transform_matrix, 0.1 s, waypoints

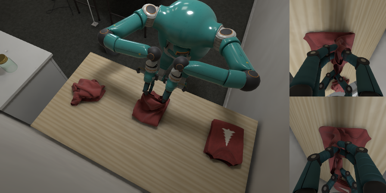R 521 -45 116, 41 6 -91, -91 3 -41, 0, tips 0 -6 144, 12 6 146, -12 7 146. L 521 61 119, 41 -7 -91, 91 1 41, 1, tips 0 10 145, 12 -8 146, -12 -8 146. Base. Camera 928 126 950, -41 -18 -90, -43 90 1
right matrix: -0.004 -0.913 0.409 0.521 -0.997 0.034 0.064 -0.045 -0.072 -0.408 -0.910 0.116; gripper: 0.000; thumb: 0.000 -0.006 0.144; index: 0.012 0.006 0.146; middle: -0.012 0.007 0.146
left matrix: 0.017 0.913 0.407 0.521 0.997 0.013 -0.071 0.061 -0.071 0.407 -0.911 0.119; gripper: 0.001; thumb: 0.000 0.010 0.145; index: 0.012 -0.008 0.146; middle: -0.012 -0.008 0.146
base: 0.000 0.000 0.000

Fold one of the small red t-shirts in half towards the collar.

right matrix: -0.001 -0.894 0.448 0.507 -0.998 0.030 0.057 -0.045 -0.065 -0.447 -0.892 0.092; thumb: 0.000 0.001 0.141; index: 0.012 0.001 0.143; middle: -0.012 0.001 0.144
left matrix: 0.012 0.891 0.454 0.508 0.998 0.021 -0.067 0.061 -0.069 0.454 -0.888 0.096; gripper: 0.000; thumb: 0.000 0.002 0.141; index: 0.012 -0.002 0.144; middle: -0.012 -0.002 0.143
